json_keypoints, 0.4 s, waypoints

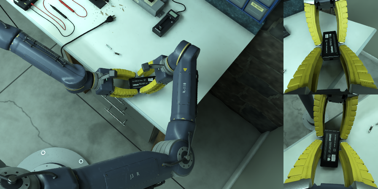R 562 -323 31, -29 48 -83, 86 51 0, 51. L 541 -287 23, 45 -76 -47, -86 -51 0, 51. Camera 140 -445 1063, 34 10 -94, 39 -92 4
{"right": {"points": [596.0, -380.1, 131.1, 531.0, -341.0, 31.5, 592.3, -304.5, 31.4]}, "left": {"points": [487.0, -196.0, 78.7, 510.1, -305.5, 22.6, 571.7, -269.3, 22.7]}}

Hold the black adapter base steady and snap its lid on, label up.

{"right": {"points": [596.4, -380.8, 135.6, 535.0, -338.7, 36.5, 588.8, -306.8, 36.5]}, "left": {"points": [487.0, -196.3, 79.3, 512.2, -304.6, 23.3, 569.2, -271.2, 23.3]}}
